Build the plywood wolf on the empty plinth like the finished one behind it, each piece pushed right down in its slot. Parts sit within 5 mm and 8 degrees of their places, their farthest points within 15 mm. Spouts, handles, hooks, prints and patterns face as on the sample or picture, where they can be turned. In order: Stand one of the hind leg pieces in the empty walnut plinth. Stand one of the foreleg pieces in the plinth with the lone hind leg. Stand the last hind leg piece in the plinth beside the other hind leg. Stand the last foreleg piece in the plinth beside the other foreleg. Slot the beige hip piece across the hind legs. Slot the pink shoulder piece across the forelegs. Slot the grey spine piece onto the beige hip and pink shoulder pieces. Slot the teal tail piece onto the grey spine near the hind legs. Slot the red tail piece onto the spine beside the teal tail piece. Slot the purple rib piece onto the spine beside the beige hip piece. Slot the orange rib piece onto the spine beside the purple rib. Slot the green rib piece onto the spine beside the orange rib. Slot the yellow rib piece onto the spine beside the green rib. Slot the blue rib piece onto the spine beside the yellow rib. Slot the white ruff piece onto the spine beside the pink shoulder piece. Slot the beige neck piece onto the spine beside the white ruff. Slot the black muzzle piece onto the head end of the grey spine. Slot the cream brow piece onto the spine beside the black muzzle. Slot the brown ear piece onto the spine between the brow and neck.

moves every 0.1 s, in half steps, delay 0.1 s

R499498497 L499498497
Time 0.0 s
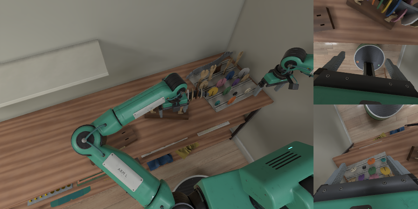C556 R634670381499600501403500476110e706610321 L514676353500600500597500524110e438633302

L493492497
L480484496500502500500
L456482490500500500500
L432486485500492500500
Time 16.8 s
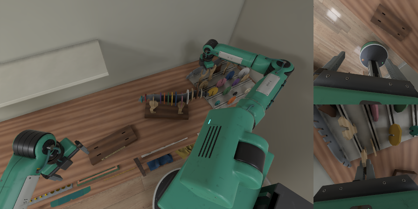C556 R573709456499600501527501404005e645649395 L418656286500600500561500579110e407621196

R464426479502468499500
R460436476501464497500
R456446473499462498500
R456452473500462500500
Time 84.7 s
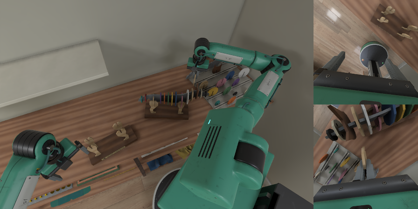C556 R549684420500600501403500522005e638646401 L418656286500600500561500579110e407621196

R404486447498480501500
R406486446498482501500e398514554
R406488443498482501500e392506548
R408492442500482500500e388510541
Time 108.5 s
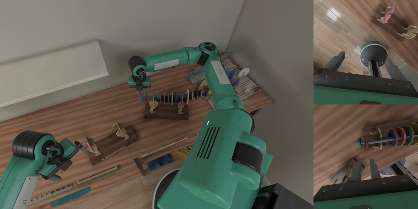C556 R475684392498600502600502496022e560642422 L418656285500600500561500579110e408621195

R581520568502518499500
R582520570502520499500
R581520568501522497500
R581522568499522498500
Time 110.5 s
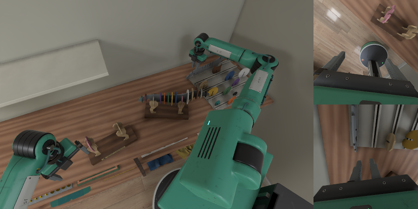C556 R562709468496600498564501423022e632650406 L418656286500600500561500579110e408621196

R581518568504516498500
R580518566503514496500
R579516567503514496500
R576518566503514496500
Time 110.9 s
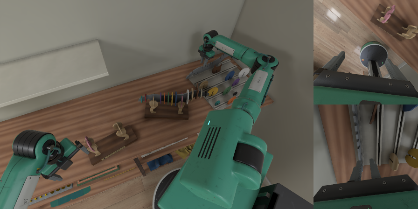C556 R580713483498600499555500416022e632651406 L418656286500600500561500579110e408621196

R573518561503514496500
R558518549503510496500
R541516535504508498500e477502517
R520518517e483500511
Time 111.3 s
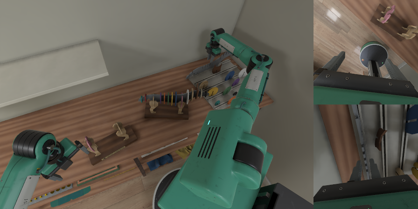C556 R594718496499600500547500412022e628652409 L418656286500600500561500579110e408621196

R508518502e490502507
R501512497e494504506
Re496502505
hold
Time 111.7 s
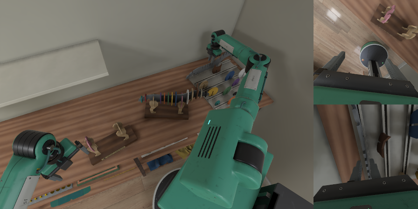C556 R596722498500600501546501411022e626652410 L418656286500600500561500579110e408621196

hold
hold
R501498497
R498498496
R497498495
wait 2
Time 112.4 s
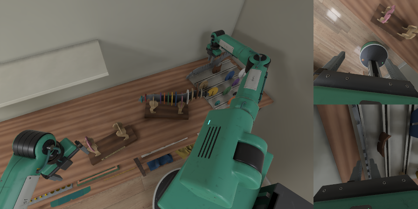C556 R595722497499600501546501411022e626652409 L418656286500600500561500579110e408621196

R500514496
R500532496
R499546498
R499552498500500500500
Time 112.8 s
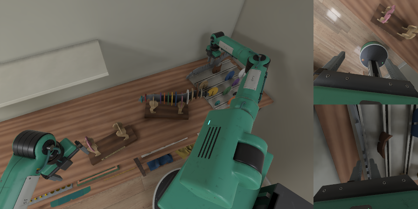C556 R595726497500600501546501411022e626653410 L418656286500600500561500579110e408621196

R500548496
R503536496
R501518497
hold
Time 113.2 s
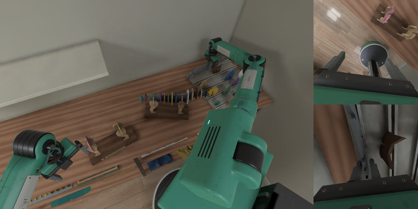C556 R595736497500600500545501411022e623655411 L418656286500600500561500579110e408621196

hold
R501496497500500500478
R501496497
hold
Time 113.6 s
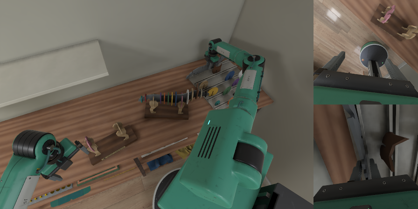C556 R595737497500600501545501411018e623655411 L418656286500600500561500579110e408621196

hold
hold
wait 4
R500494496
hold
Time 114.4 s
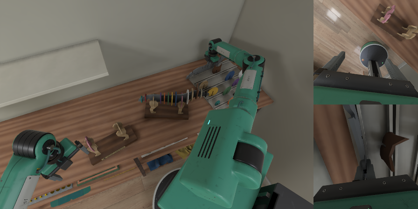C556 R595737497500600501545501411006e623655411 L418656286500600500561500579110e408621196

hold
R501496497
R501492497
R501476497
R498458496
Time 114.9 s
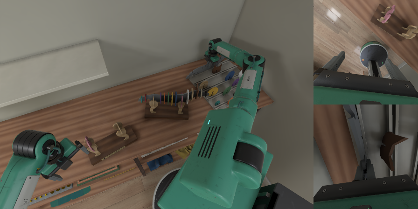C556 R595736497500600500545500411006e623655411 L418656286500600500561500579110e408621196

R488438486502494499500
R476426476502486499500
R458422463501478497500
R445424452501472497500
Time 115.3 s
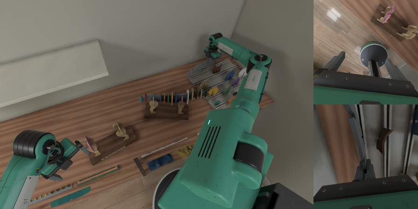C556 R591723494500600502552501414006e627653409 L418656286500600500561500579110e408621196

R435428446501468497500
R436432443501468497500
R433436443501466497500
R432438441501464497500
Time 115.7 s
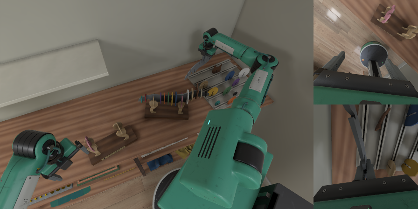C556 R578708483503600503571501429006e632650406 L418656286500600500561500579110e408621196

R430440440502464499500
R430442440502466499500
R430442436500464500500
R430444436498464501500
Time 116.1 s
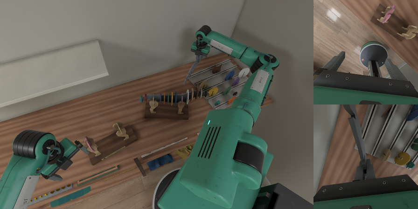C556 R561694468503600506589500454006e631649406 L418656286500600500561500579110e408621196

R430446436498464501500
R429446434498464501500e469492519 Le499502503
R431448435498466501500e466488521
R429446434498464501500
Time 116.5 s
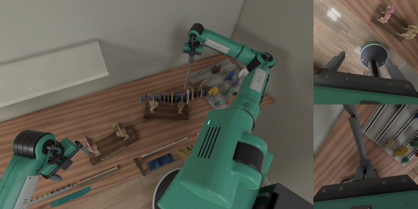C556 R547684456501600506597501476006e628649409 L418656286500600500561500579110e408621196

R429450431496464500500
R429450431496464500500
R429450431496464500500
R429452431496464500500
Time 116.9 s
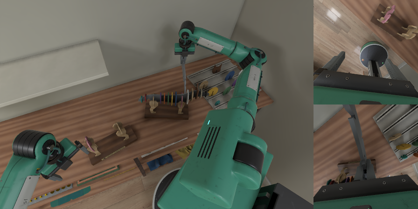C556 R531673442500600504600500504006e619647413 L418656286500600500561500579110e407621196

R431454430496464500500e435478523
R430456428497464499500e436472520
R432458427498464501500e431476519
R432460427498464501500e425480517
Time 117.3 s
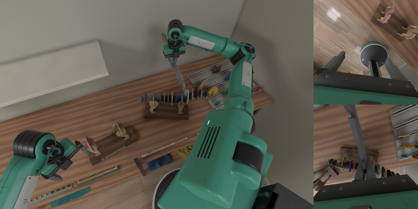C556 R516664427500600501595500531006e605642418 L418656286500600500561500579110e408621196

R429460427497464499500e425464513
R431462426497464499500e426446505
R433464425498464501500e430446501
R432466423498464501500e427442496
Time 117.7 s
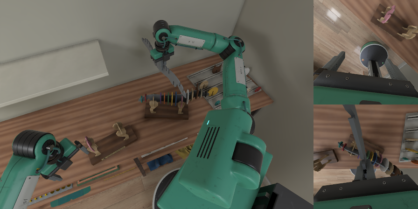C556 R501656411500600500583500556006e590634421 L418656286500600500561500579110e408621196

R432470423500464500500e421446492
R432472423501464502500e417456490
R431474421499464503500e419454484
R432476423499464503500e419456480
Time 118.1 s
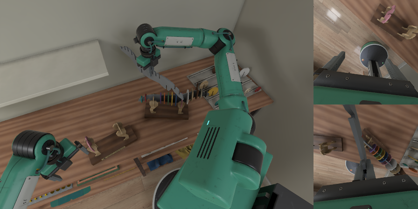C556 R485650394500600500564500577006e573623419 L418656285500600500561500579110e408621196

R432478423501464502500e414466478
R434482422501464502500e410478475
R432488423499464503500e411484473
R432494427499464503500
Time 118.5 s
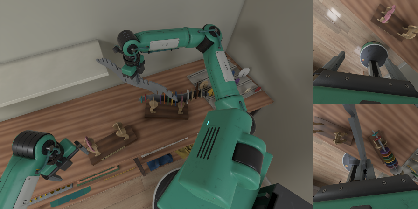C556 R470646377500600500541500591006e555615414 L418656285500600500561500579110e408621196

R431498430501464502500
R433502434501464502500
R434508435498464501500
R433514438498464501500
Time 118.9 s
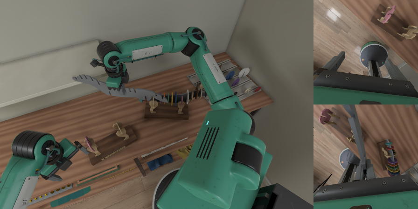C556 R454646362499600500514500599006e537613407 L417656285500600500561500579110e408621196

R433522443499464503500
R435528446501464502500
R434536449500464500500
R435542451500464500500e433522454
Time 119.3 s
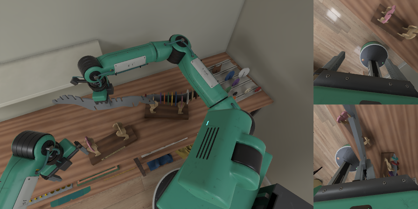C556 R439652350500600500486500599006e520615398 L418656285500600500561500579110e408621196

R435550455499464503500e438526456
R436558457499464503500
R442568458500466500500
R448576462500470500500
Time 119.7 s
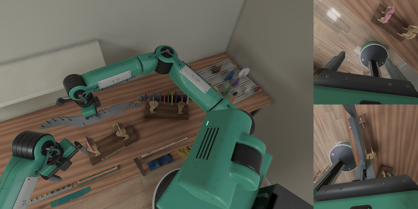C556 R424664339500600499460501592006e506621388 L417656285500600500561500579110e408621196

R462580475501478502500
R476582485499486503500
R493564495499494503500
R502544499
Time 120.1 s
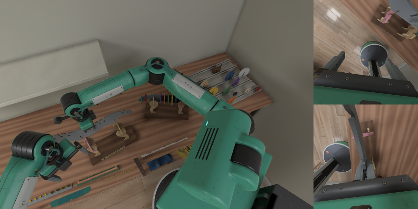C556 R416682334500600499447501585006e497631382 L417656285501600500561500579110e408621196

R504520500500500500500
hold
hold
hold
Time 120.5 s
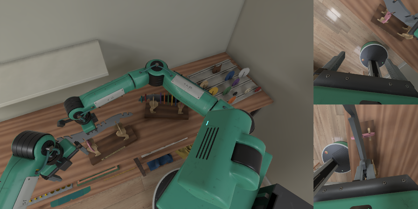C556 R416687334500600499446501584006e497634382 L418656285500600500561500579110e408621196

hold
hold
R505498502
R506498503
R506498503
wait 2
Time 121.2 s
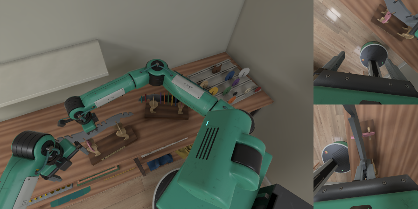C556 R416687334500600499446501584006e497634383 L417656285500600500561500579110e408621196

R503498501501500502500
R503500501507500505500
R502502504512500510500
R504504503508500507500
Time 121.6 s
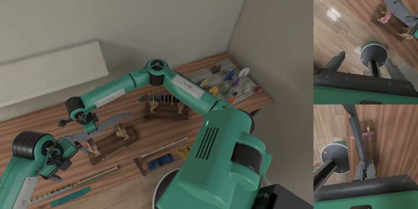C556 R416687335498600501446498584006e497634383 L417656285501600500561500579110e408621196

R503506501504500503500
R503510501
R503516501
R504518500
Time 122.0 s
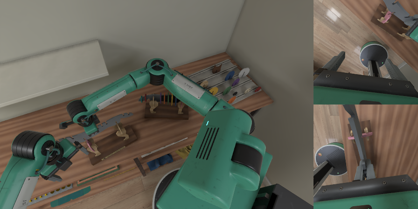C556 R416689335495600506446493584006e497634383 L418656285500600500561500579110e408621196

R504520500
R504530500499500498500
R504536500498500496500
R504536500497500495500
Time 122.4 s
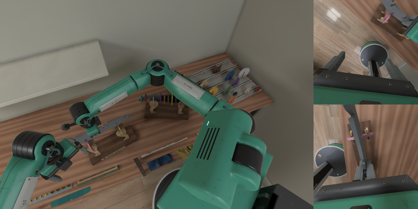C556 R416693335494600504447493584006e497636384 L418656285500600500561500579110e408621196

R504536500496500493500
R501536497496502493500
R498538496496502493500
R499544498
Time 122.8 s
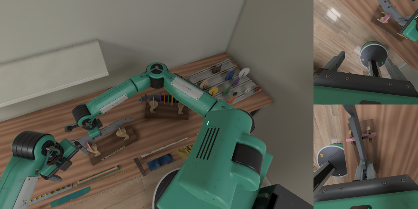C556 R416700334497600501447498585006e497641384 L418656285500600500561500579110e408621196

R499546498499500498500
R503536501
R505528502
R505516502
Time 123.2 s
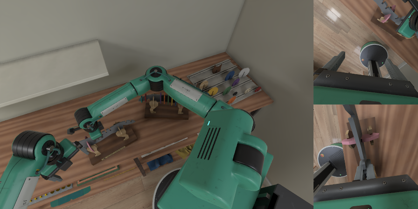C556 R416708334498600499447500585006e496645383 L418656285500600500561500579110e408621196

R505512502
hold
hold
R504506500
R504500500500500500510
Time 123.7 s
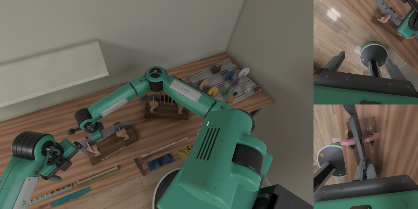C556 R416708334499600500447499585006e496646383 L418656285500600500561500579110e408621196

R503500501500500500508
hold
R504496498
R504492498
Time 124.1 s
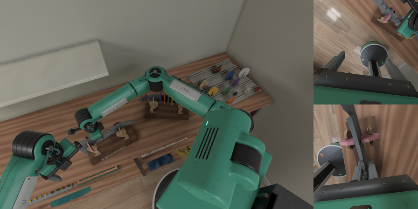C556 R416709335499600500447500585014e496646383 L417656285501600500561500579110e408621196

R504478500
R503460501
R503448501
R508446502
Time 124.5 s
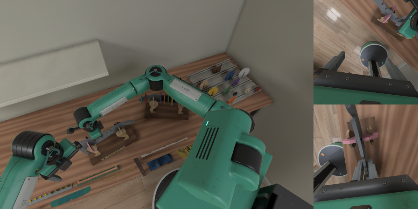C556 R416704334499600500447500585014e496643383 L417656285500600500561500579110e408621196

R524446512
R543446525500502500508
R564444536500504500500
R579440542500504500500
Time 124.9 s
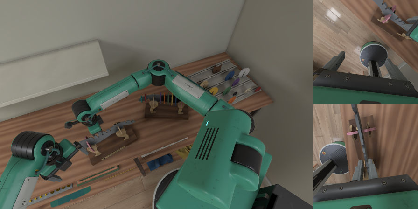C556 R421693337499600500448499585020e500637387 L417656285501600500561500579110e408621196

R583440546500504500500
R586442547e571466553
R586446547499502498500
R589450548499504498500
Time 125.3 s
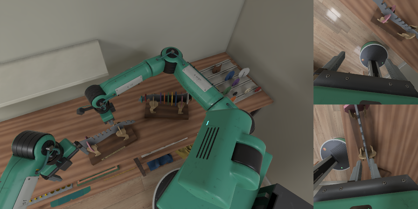C556 R438680347498600500450499586022e515630400 L418656285501600500561500579110e408621196

R592456549
R596460549500502500500
R596468549500502500500
R599474549499502498500
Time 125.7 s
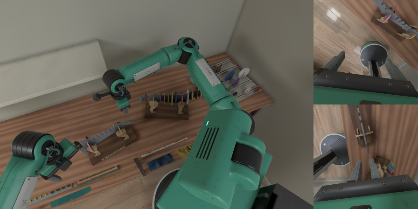C556 R457670357498600500452499587022e534626411 L418656285501600500561500579110e408621196

R599480549499502498500
R601486549e604506529
R603492549e611510525
R602496548e610518519
